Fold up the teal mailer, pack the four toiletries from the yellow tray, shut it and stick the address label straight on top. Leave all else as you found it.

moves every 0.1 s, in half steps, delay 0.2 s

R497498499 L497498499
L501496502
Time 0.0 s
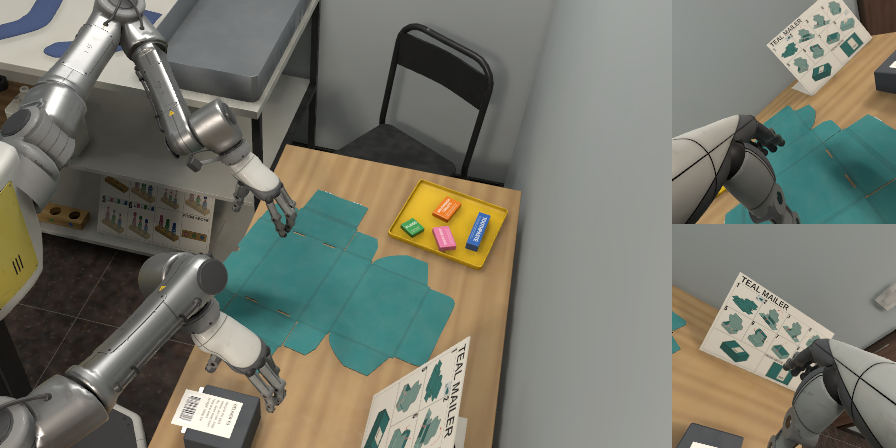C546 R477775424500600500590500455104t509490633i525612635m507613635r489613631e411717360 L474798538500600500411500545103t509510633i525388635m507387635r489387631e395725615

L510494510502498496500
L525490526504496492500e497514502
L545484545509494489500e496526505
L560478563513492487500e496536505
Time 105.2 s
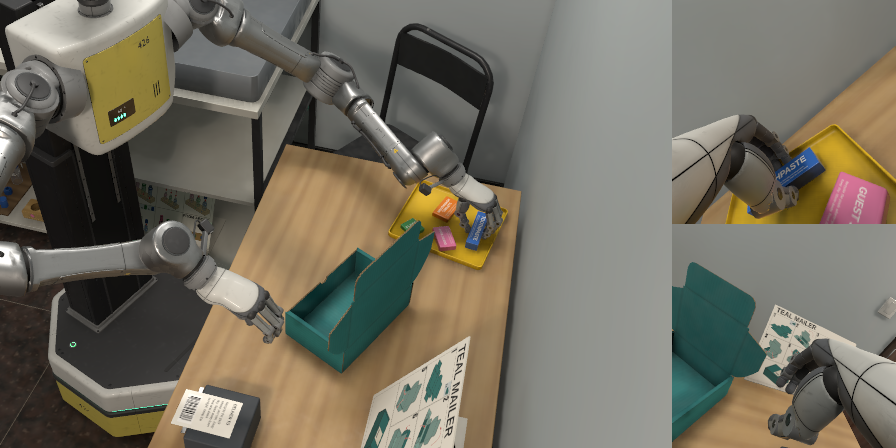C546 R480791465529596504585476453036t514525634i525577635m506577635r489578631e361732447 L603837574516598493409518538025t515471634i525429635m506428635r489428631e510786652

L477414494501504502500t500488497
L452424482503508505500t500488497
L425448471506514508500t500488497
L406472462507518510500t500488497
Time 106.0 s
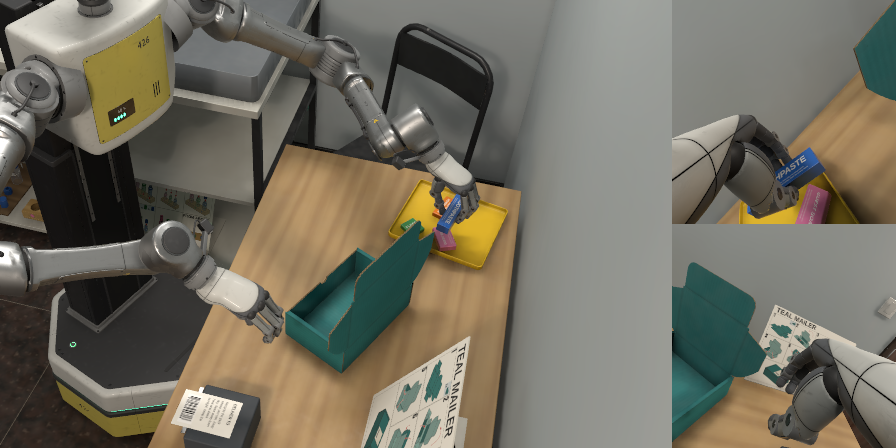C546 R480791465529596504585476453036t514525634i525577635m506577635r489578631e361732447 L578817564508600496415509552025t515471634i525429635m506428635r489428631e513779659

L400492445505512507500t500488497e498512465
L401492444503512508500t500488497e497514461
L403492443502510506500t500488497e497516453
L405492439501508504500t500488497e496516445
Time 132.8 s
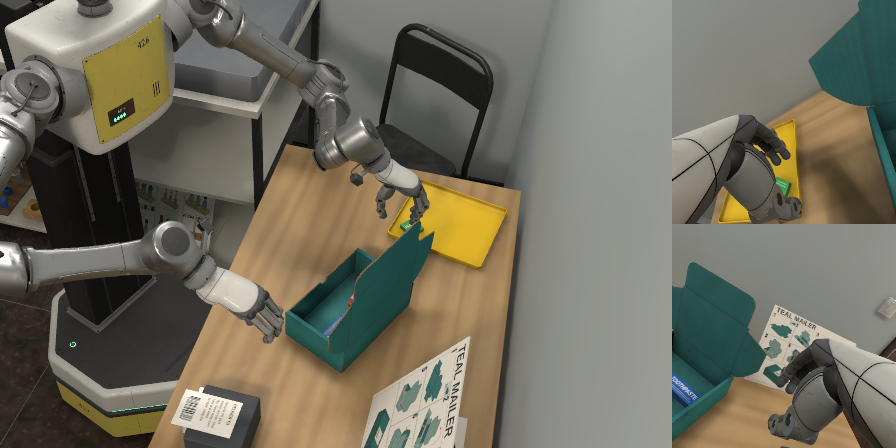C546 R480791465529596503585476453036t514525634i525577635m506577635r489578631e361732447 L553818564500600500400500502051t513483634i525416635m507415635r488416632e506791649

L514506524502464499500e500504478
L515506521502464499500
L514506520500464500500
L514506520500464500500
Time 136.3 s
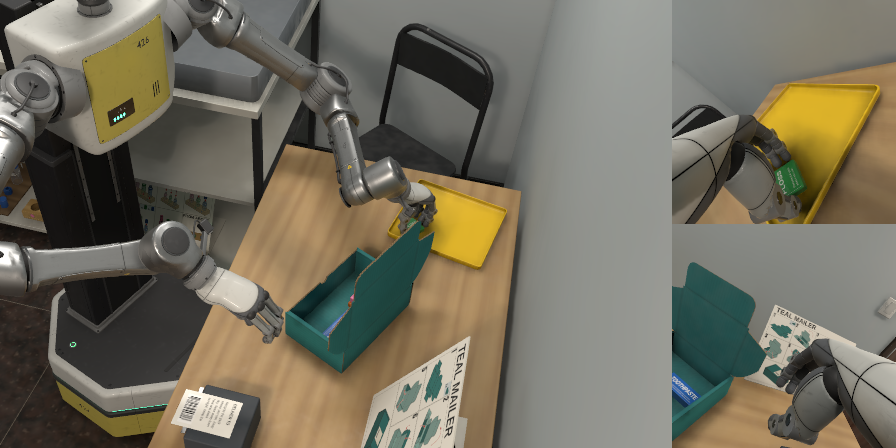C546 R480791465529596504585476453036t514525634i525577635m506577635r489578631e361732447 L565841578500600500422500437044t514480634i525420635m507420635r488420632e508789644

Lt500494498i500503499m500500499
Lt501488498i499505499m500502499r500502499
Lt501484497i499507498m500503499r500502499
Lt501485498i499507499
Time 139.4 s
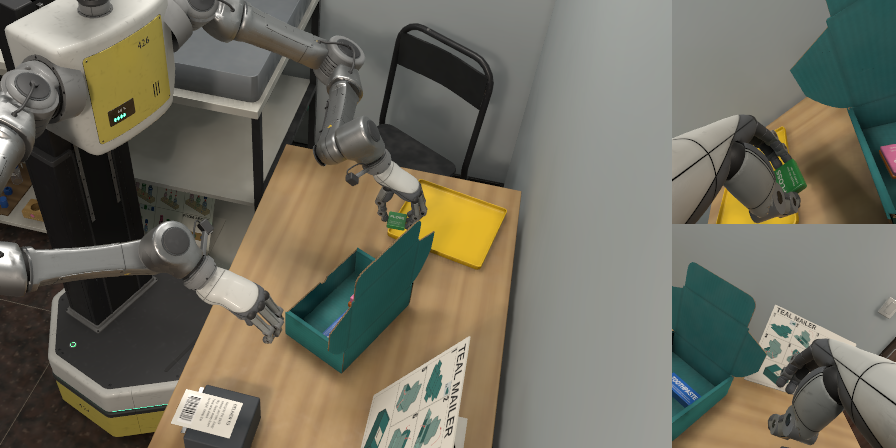C546 R480791465529596503585476453036t514525634i525577635m506577635r489578631e361732447 L550817557500600501404500529037t514477634i525424635m507423635r488424632e516776653

L467492448498536501500t499487498
L457492437500534500500t499487498
L447492425500530500500t499487497
L438496419498518501500t499487497
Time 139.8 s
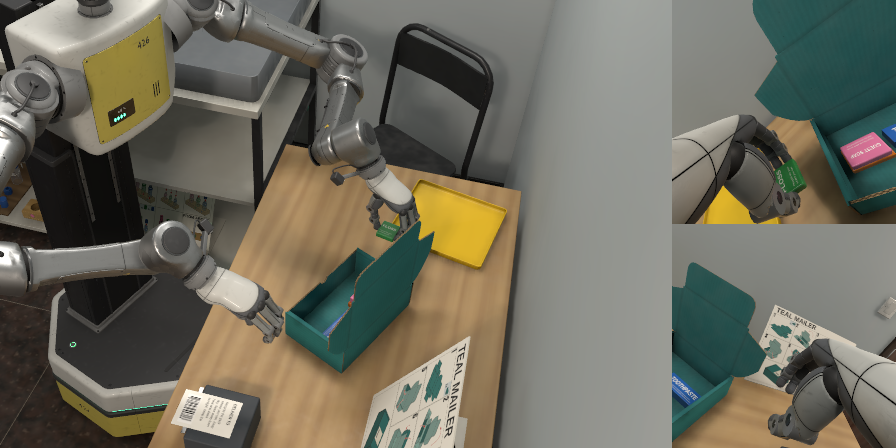C546 R480791465529596503585476453036t514525634i525577635m506577635r489578631e361732447 L544815546500600500415500553038t514477634i525424635m507423635r488424632e517774648

L434496417498508501500t499487497e491512416
L433498415t499487498e487510410
L432498418t499487498e482510406
L432498418t499487498e476510408
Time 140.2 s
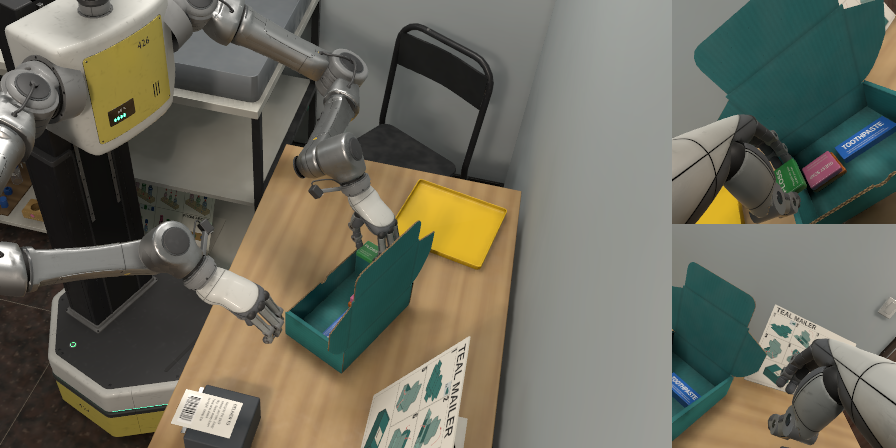C546 R480791465529596503585476453036t514525634i525577635m506577635r489578631e361732447 L531815528500600500422499563037t514477634i525424635m507423635r488424632e516776631

L435502419t499487497e473508410
L450520427t499487497
L468538439t499487497i500507498
L492556460t499487498m499504499
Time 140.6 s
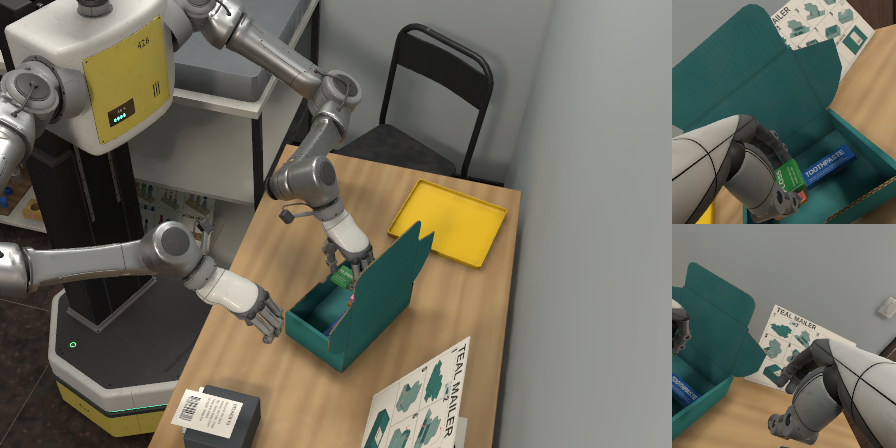C546 R480791465529596504585476453036t514525634i525577635m506577635r489578631e361732447 L517816510500600500422499563037t514477634i525424635m507423635r488424632e511778612

L508564480t499487498
L513556494t499487498
L507542500t499486497m500503499
L506532501t499486497e493508500
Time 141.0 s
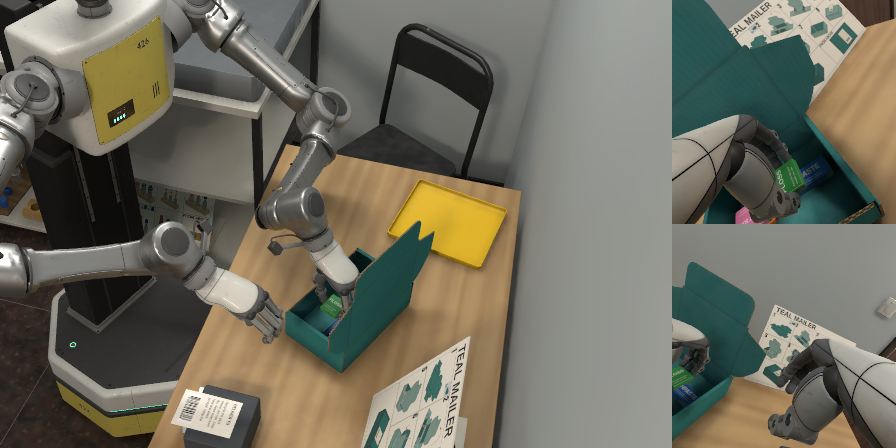C546 R480791465529596504585476453036t514525634i525577635m506577635r489578631e361732447 L516828501499600501422499563037t514478634i525424635m506424635r488424632e505782607

L504528502t499490498i500505499m500502499r500502500
L502518503t500497500i500502500m500501500r500501500
Lt500501500i500499500m499500500r500499500
Lm500499500
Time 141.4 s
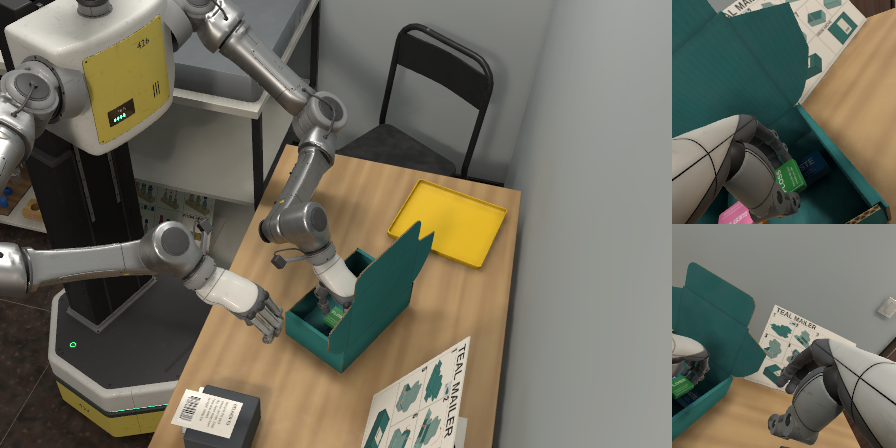C546 R480791465529596504585476453036t514525634i525577635m506577635r489578631e361732447 L517835501500600500422499563038t514478634i525424635m506423635r488424632e504784607

Lt500501500i500499500m500499500r500499500
Li500499500m500498500r500499500
Lt500503500i500497500m500497500r500497500
Lt499504500i500496500m500496500r500496500
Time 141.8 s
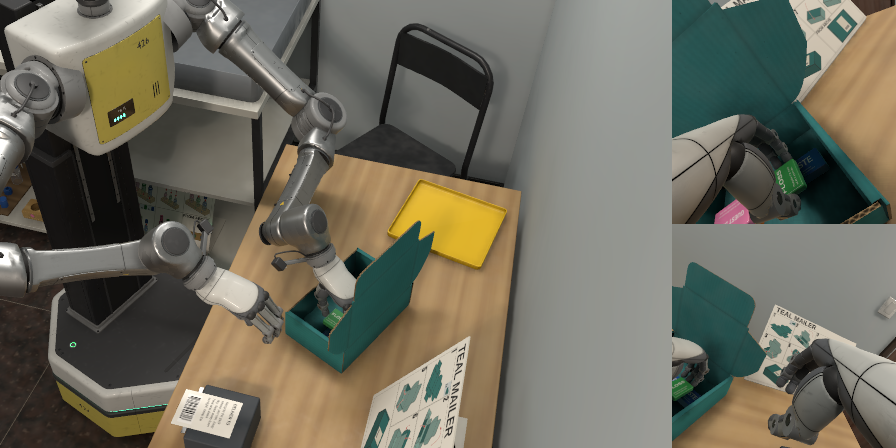C546 R480791465529596504585476453036t514525634i525577635m506577635r489578631e361732447 L517835501500600500422500563041t514480634i525422635m506422635r488423632e504784607

Lt500502500i500496500m500496500r500495500
Lr500495500
Li500498500
hold
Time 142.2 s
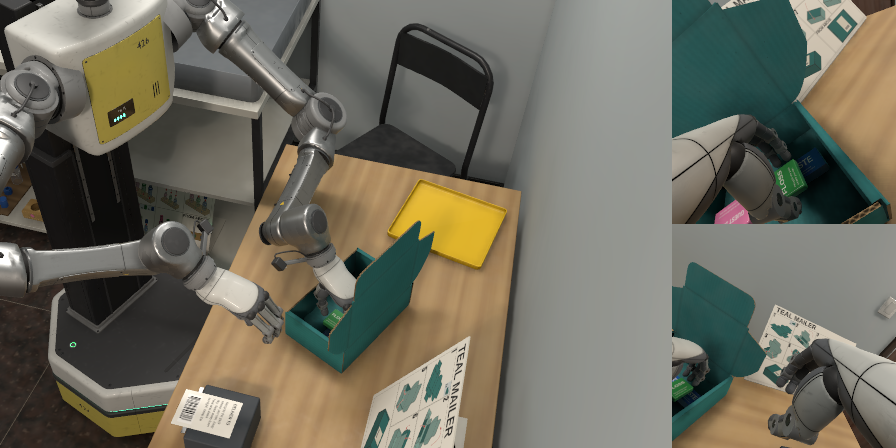C546 R480791465529596504585476453036t514525634i525577635m506577635r489578631e361732447 L517835501500600500422500563049t513483634i525418635m506417635r488417632e504784607

Lm501499500
Lr501500500
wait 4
L498496501
hold
L499496503
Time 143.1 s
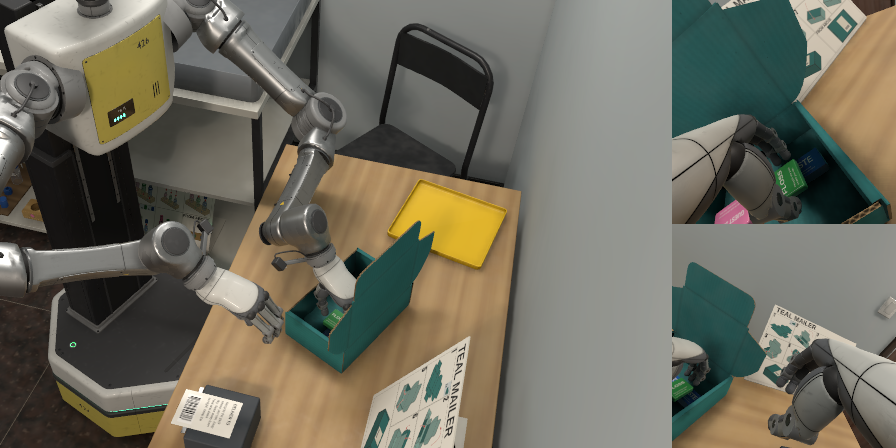C546 R480791465529596504585476453036t514525634i525577635m506577635r489578631e361732447 L517835501500600500422500563050t513482634i525417635m507416635r489416632e504784607

hold
hold
R531474520497506502500 L498476504
R564448537495510506500 L496450505
R582436546493512507500 L490428514
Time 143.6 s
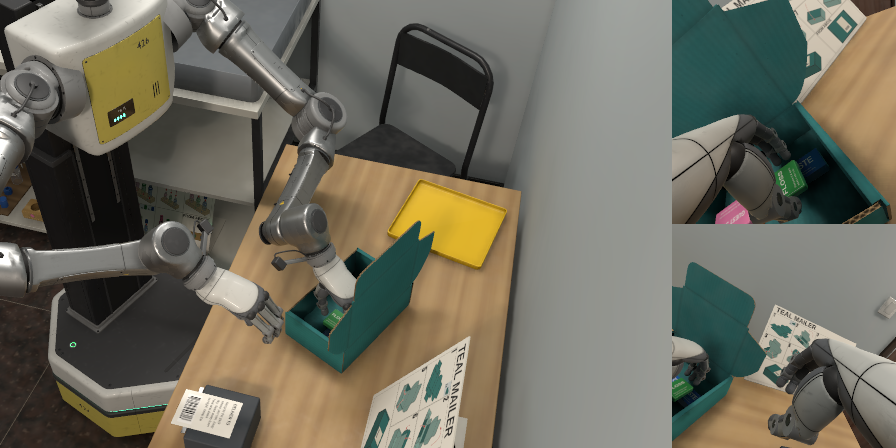C546 R480791465529596504585476453036t514525634i525577635m506577635r489578631e361732447 L517835501500600500422500563050t513482634i525417635m507416635r489416632e504784607

R582436546493512507500e614472512 L488418528498502501500t500499500r500501500e526472514
R578436546492512506500e613466520 L502420545494506502500m500501500e536470543
R576436545492512506500 L524432564491512504500i500501500
R578436544493512507500 L546450578486516507500
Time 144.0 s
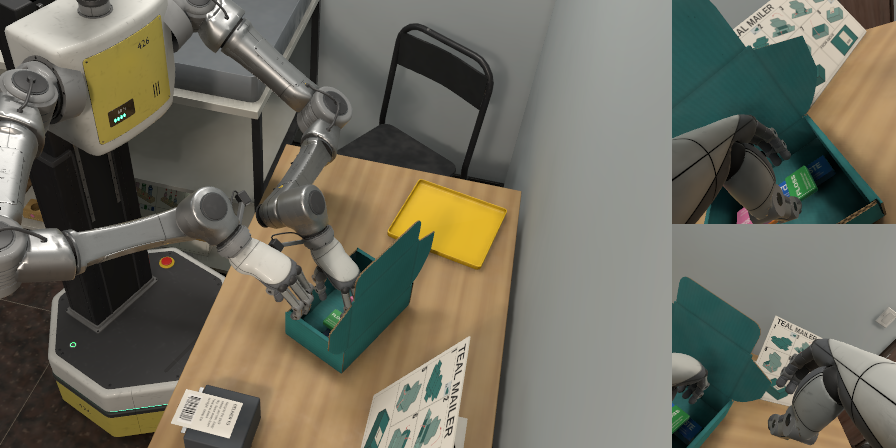C546 R497778474524597497581478446036t514525634i525577635m506577635r489578631e387726449 L515819504499600499423501564049t513482634i525417635m507416635r489416632e510779612

R579440545493510507500 L560462585484518508500t500499500
R581448549493508507500e607468551 L566468586482518510500
R584458552495508506500t500501500i500499500m500499500r500499500e604472557 L566468586481518508500m500501500r500501500
R586474555498506504500t500504499i500498500e600486562 L563466585481518508500
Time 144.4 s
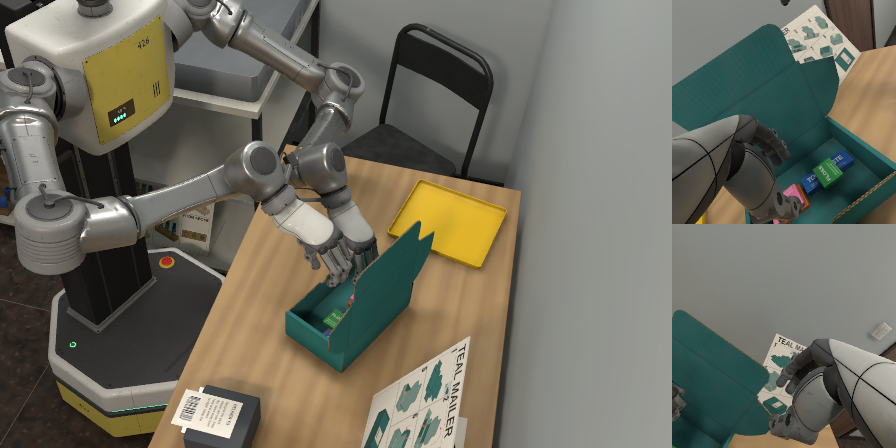C546 R514766483518598490578480441036t514525634i525577635m506577635r489578631e410719458 L525809520495599489431504572048t513481634i525418635m507417635r489416632e517775636

R583492557t500501500i500499500r500498500e592500563 L563466583482518510500t500499500i500501500
R574510551501502502500t500502500i500499500r500498500 L566466579480516509500t500496499i499502500
R563524542501500502500t500506499i500497499m500499500r500496500 L567468573478514510500t501492499i499504500m500501500r500501500
R539536525t500501500i500497500m500498500r500497500 L567466556475508512500t500499500i499500500m500500501
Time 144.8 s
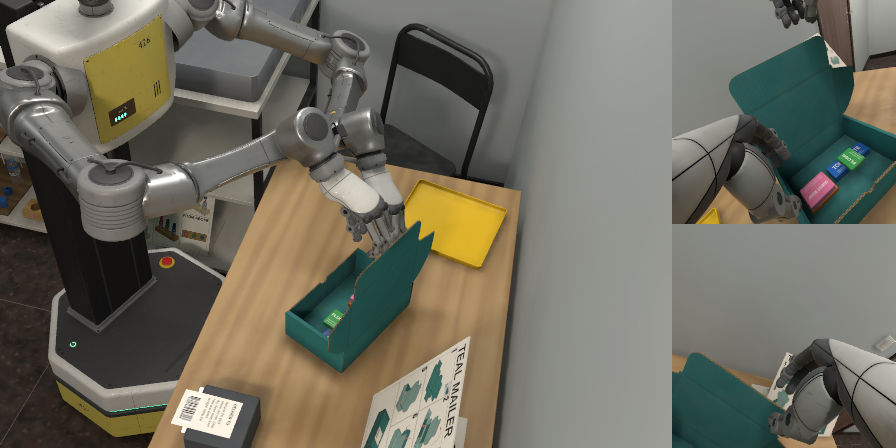C546 R532762495514598489577482438033t515527634i525576635m506576635r489576631e429717472 L538803538486596476441511580046t513481634i525418635m507418635r489417632e518768661

R513546508t500501500i500499500m500499500r500496500 L567464534471500515500t500496500i500502500m500502500r500502500e498470540
R498550497t500505499i500497500m500498500 L558468511469494514500t499503500i501499500e498488518
R497546495t500501500i500499500m500498500 L552470494469488514500t500501500i501501500m500502500
R497528499t500499500i500500501m500500501 L545476484471486515500
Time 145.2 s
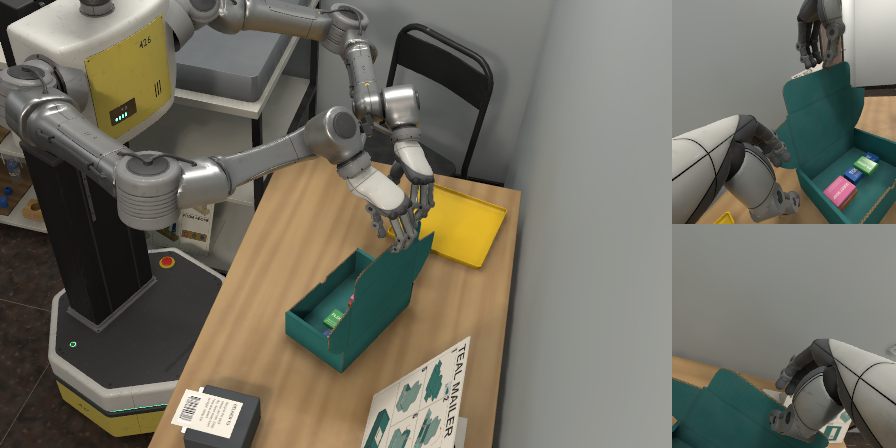C546 R540770500513599489577483438029t515529634i525573635m506575635r489572631e434723476 L553795548477588458443522579040t514476634i524420635m507419635r489419632e517761672

R498508501t500504500i500497500m500498500 L544476480472484516500m500501500r500501500
Rt500499501i500499500m500499500 L541476479471484515500t500497500i500501500
Rt499500500i500498499 L536478478473486514500t500500501
Rt500505499i500495499m500497499 L520486486484490508500t500497500i499502500m500501500
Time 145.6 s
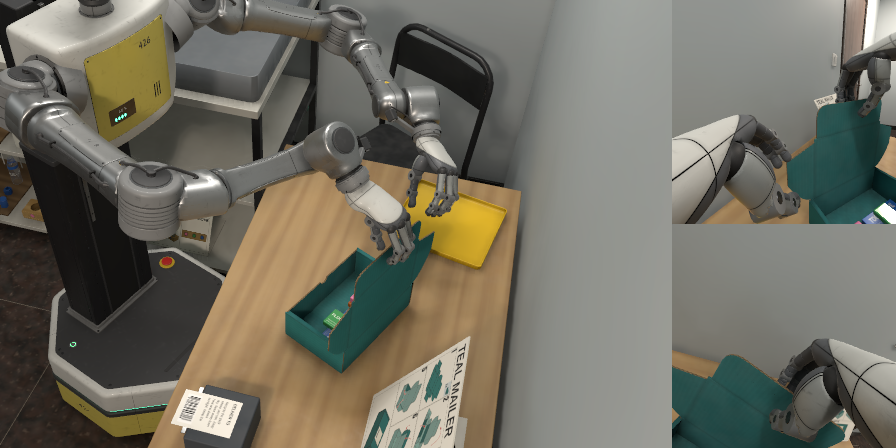C546 R540776500513598489577483438024t516532633i525571635m506573635r489571631e434725476 L563789544473573438432531566040t514478634i525421635m507421635r489420632e516766669

Rt500499500i500500501m500498500 L504494495t500501500i499500500
Ri500501501
Rt500498501i500501501r500498500 Li500499500
Rt500503501i500495500m500496501r500495500
